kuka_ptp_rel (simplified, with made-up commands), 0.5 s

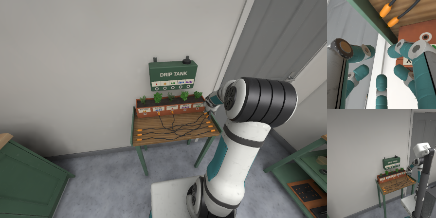R joints 23 15 116 -50 13 13, 609 -286 146, 50 -41 -76, 86 25 44, 40, tips 0 -28 146, 27 -9 146, 16 22 146, -16 22 147, -26 -9 146. Torso joints 580. Base. Camera 24 174 732, 72 -10 -68, -14 -99 0

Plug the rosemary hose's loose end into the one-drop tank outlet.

PTP_REL {A1 0.53, A2 0.88, A3 -1.20, A4 21.16, A5 4.40, A6 -20.78}
GRIP(40.2)
